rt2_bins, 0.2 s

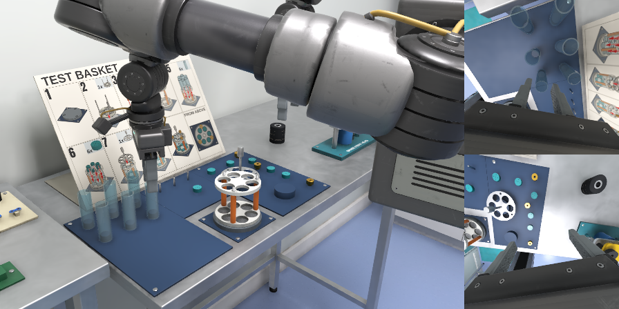R 450 -210 144, 0 0 -100, 21 -98 0, 104. L 565 153 68, 0 0 -100, 79 -62 0, 39. Base. Camera -13 726 492, 51 -76 -42, -83 -56 1

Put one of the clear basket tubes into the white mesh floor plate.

0 128 128 128 128 128 128 14 128 128 127 128 128 128 204 128 128 128
